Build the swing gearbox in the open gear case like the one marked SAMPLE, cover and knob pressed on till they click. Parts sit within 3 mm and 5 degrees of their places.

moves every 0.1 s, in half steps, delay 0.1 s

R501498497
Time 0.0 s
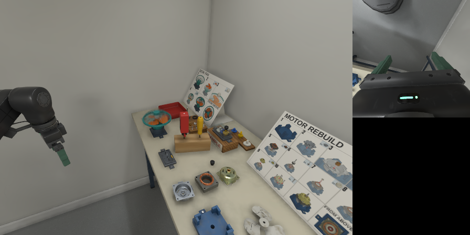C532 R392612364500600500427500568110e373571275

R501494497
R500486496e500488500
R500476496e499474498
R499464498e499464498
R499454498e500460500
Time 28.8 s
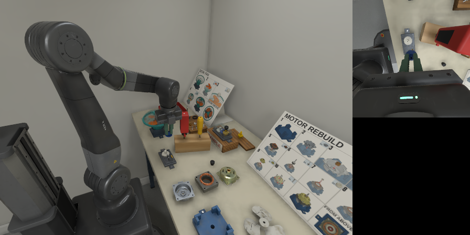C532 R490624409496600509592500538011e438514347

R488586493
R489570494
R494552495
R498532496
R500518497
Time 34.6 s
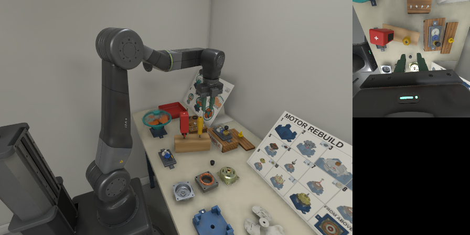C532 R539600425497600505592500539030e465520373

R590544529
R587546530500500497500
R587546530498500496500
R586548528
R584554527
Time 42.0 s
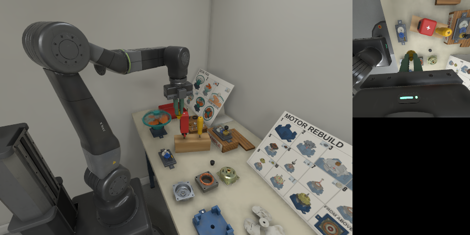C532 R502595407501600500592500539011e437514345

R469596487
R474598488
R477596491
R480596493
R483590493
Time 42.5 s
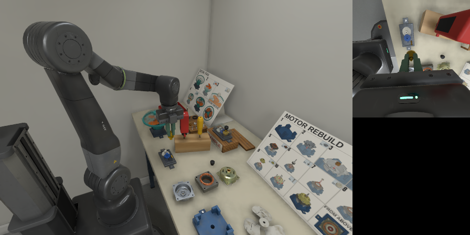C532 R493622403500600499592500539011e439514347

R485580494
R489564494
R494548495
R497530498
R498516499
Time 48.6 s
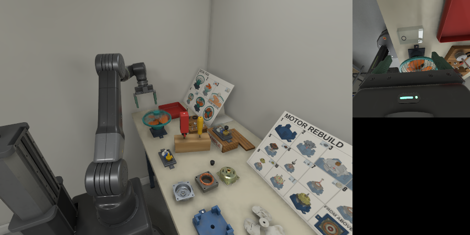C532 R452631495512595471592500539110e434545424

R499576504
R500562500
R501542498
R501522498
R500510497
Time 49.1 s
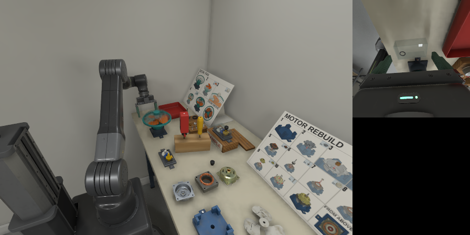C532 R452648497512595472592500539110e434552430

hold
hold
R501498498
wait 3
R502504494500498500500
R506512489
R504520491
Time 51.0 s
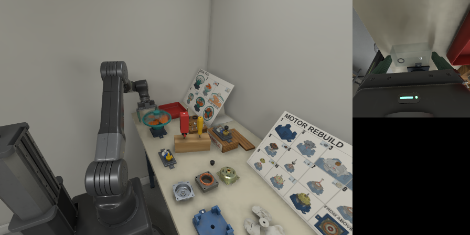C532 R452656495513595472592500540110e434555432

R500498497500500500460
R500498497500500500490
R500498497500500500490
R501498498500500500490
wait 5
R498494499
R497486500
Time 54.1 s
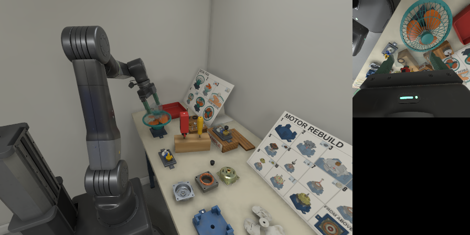C532 R471612451529595492528500596096e439518377

R535520412498456499500
R533530415500460500500
R530540415500464500500
R530548418500466500500
R530550423500468500500
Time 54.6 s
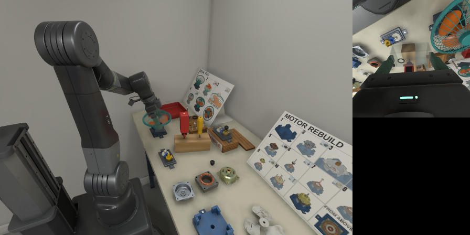C532 R480621427531595504488500599096e440514354

R526550427500470500500
R522548437498474499500
R518546449498480499500
R512540467500486500500
R507532480500492500500
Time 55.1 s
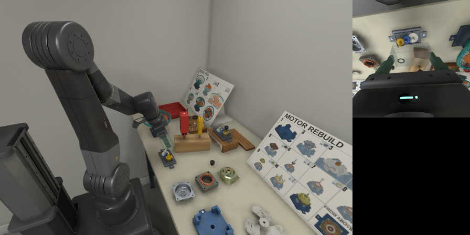C532 R487635410529595511464500593096e439514347

R503524490
R502514497
R501506498
hold
hold
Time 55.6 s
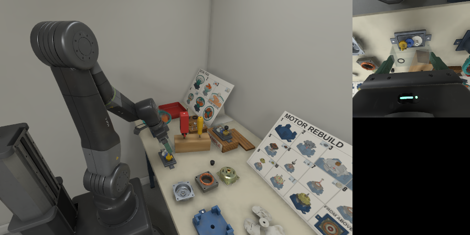C532 R487639409529595512462500592096e440514351

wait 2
R500506500500498500500
R497514500
R497522500
R500526500
R501528498
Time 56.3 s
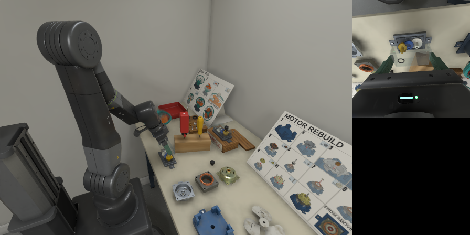C532 R487643409529595512461500592096e441514354

R501528498
R500528500
R500528500
R501524498
R501518498
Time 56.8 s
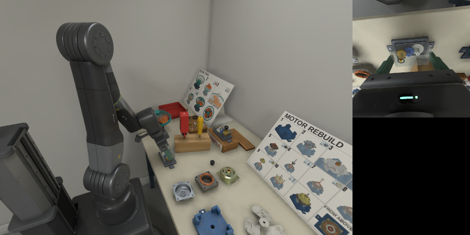C532 R487651409529595512461500592096e444516365

R500510500
hold
hold
hold
R500504500
R500508500
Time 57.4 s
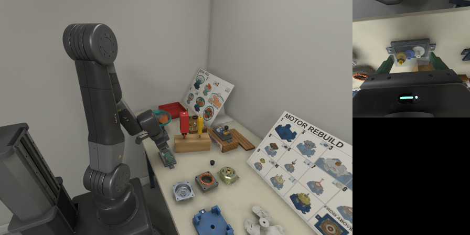C532 R487653409529595512461500592096e446516368

R500512500
R501518498
R501522498
R500524500
R500526500
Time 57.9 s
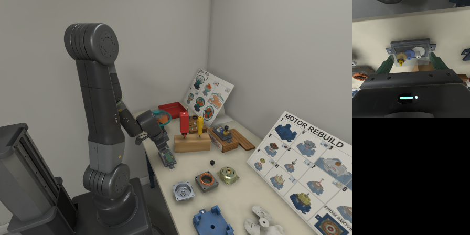C532 R487653409530595513461500592096e447516369

R500522500
R500514500
R500506500
R500500500
R500494500
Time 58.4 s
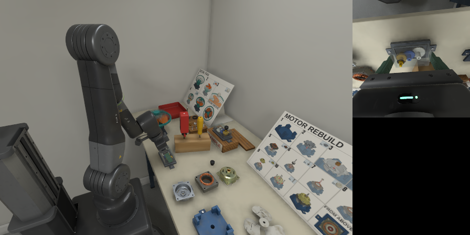C532 R487654409530595512461500592096e447517370

R500490500
R500486500
hold
hold
R500500500
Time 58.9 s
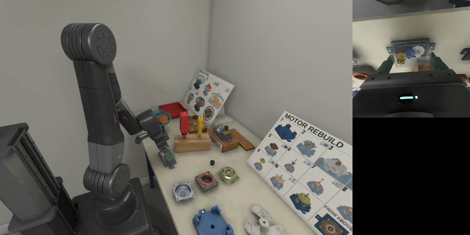C532 R487652409529595512461500592096e446516367

hold
hold
R500496500
R500492500
hold
R500498497
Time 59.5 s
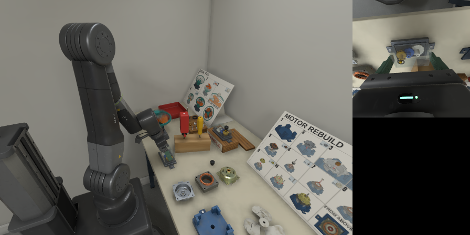C532 R487651409529595512461500592096e445516366

hold
hold
R503504500
R503510500
R501512498
R501510498500500500514
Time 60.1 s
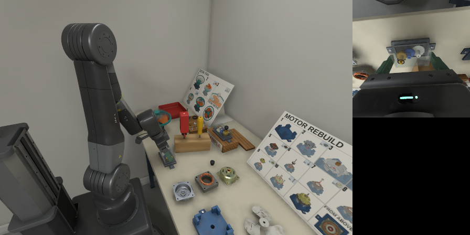C532 R487653409529595512461500592096e446516367

R501506498
hold
hold
R501498498
R500488500
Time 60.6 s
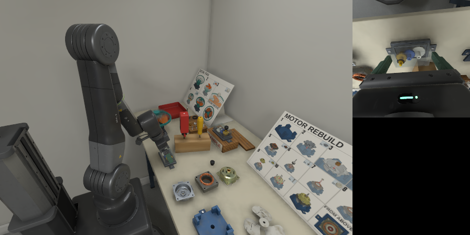C532 R487654409529595512461500592110e447517369

R499478502
R498468503
R498462503
R497466500
R499474502
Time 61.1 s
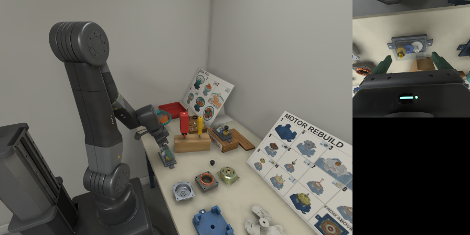C532 R487646409529595512461500592110e443515361

R499486502
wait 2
R501500498500500500460
R501500498500500500460
R500500500500500500460
R500500500
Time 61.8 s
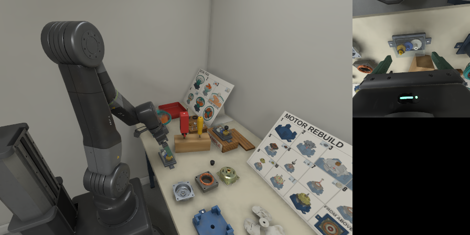C532 R487644410529595512461500592110e442514356

R501500498500500500460
R501500498500500500460
R500500500500500500460
R500500500500500500468
hold
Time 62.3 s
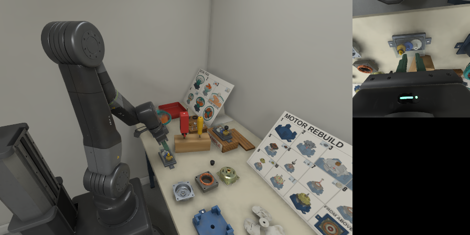C532 R487644410529595512461500592013e442515356

hold
hold
R500506500
R498514499
R500518500
R501518498
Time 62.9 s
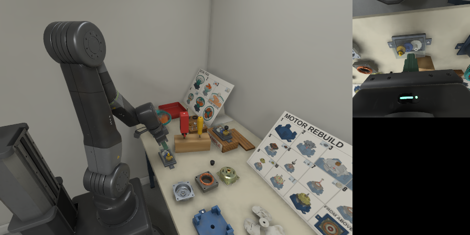C532 R486645410529595512461501592000e442515358

R501516498
R500514500
R500514500
R501516498
R501520498
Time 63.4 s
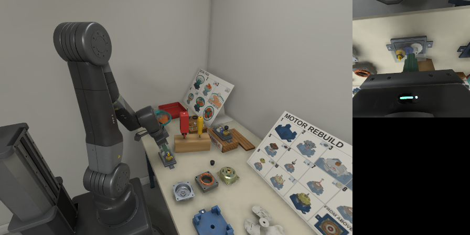C532 R487649410529595512461500592000e444515363

R501524498
R501526498
R501524498
R501516498
R501506498
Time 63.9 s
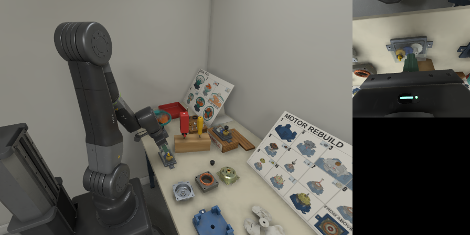C532 R487649410529595513461500592000e444515364

R501490498
R501478498
R500472500
R500476500502500501540
R500486500500500500540
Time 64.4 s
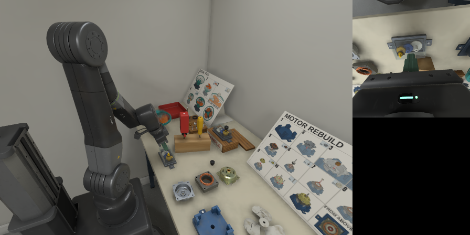C532 R487646410529595512461500592000e442515358

R501494498500500500540
R501500498500500500540
R501500498500500500540
R500500500500500500540
R500500500500500500540
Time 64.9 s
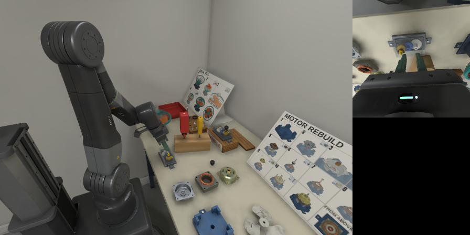C532 R487644410529595512461500592036e441514356

R500500500500500500540
R500500500500500500535
hold
hold
R501506498
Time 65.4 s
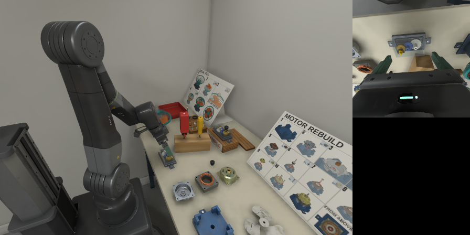C532 R487644410529595512461500592110e441514356

R501514496
R502522497
R501526498
R502526497
R502526497
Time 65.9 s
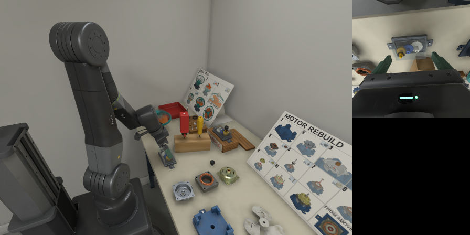C532 R487648409529595512461500592110e443515362

R500522497
R500516497
R501508498
hold
hold
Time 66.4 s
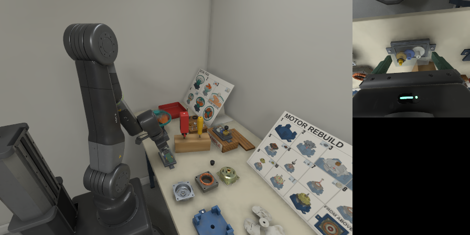C532 R487653409529595512461500592110e446516368

R500500497500500500460
R500500497500500500460
R500500500500500500460
R500498500500500500460
R500498500500500500490
R500498500500500500490
R500498500500500500490
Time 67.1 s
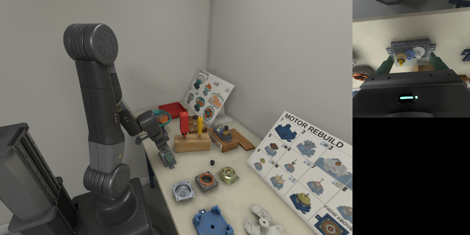C532 R487653409529595512461500592096e446516368

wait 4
R500496500
R500494500
R500492500
hold
hold
hold
R501502498
R501504498500500500514
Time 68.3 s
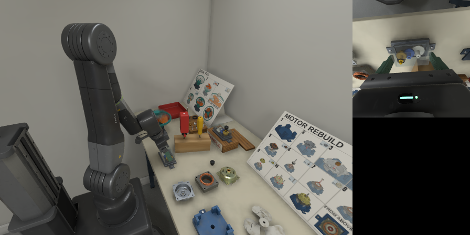C532 R487652409529595512461500592096e446516367

hold
hold
R500500500
hold
hold
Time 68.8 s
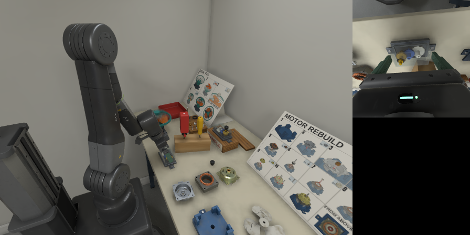C532 R487653409529595512461500592110e446516368

R500498497
R501490498
R500480500
R498470503
R498464503
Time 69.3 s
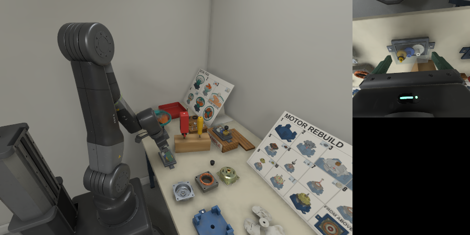C532 R487650409529595512461500592110e445516365

R499468502
R499476502
hold
R502496501
hold
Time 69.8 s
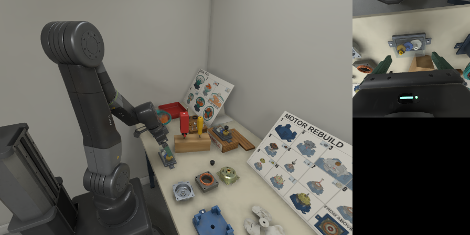C532 R487644410529595512461500592110e441515356

R501500498500500500460
R500500497500500500460
R500500500500500500460
R500500500
R500500500500500500460
R501500498500500500460
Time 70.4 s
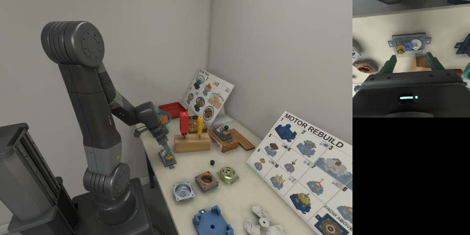C532 R487644410529595512461500592072e442515356

R501500498500500500460
R500500500500500500460
R500500500500500500470
hold
hold
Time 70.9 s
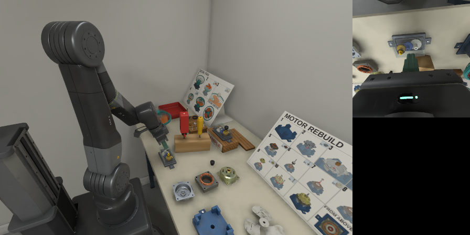C532 R487644410529595512461500592000e442515356

hold
R500504497
R500510497
R500516500
R500518500
R500516500
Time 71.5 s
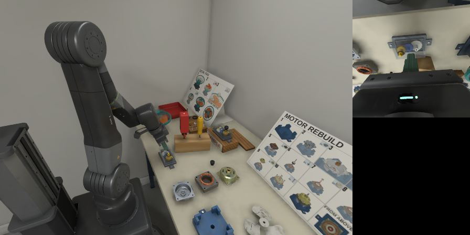C532 R487645409529595512461500592000e442515359

R500514500
R500514500
R501514498
R501518498
R501524498
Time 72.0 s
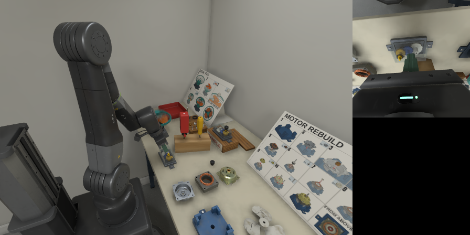C532 R486649410529595512461500592000e444515364

R501526498
hold
R503520500
R503510500
R503498500
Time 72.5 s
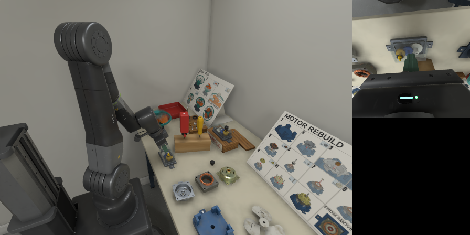C532 R486649410529595512461500592000e444515364

R503484500
R501472498
R498472499
R500480500502500501540
R502492501500500500540
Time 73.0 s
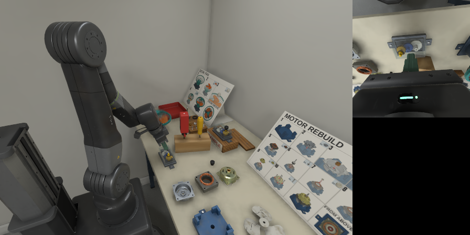C532 R487645410529595512461500592000e442515357

R501498498500500500540
R501500498500500500540
R501500498500502500540
R500500500500500500540
R498500499500500500537
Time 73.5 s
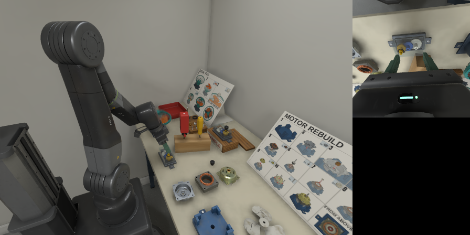C532 R487644410529595512461500592073e442515356

hold
hold
hold
R500504500
R501510498
R501518498
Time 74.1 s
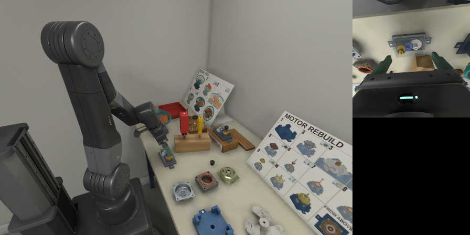C532 R487644410529595512461500592110e442515356

R502524497
R502526497
R502526497
R502524497
R501520496
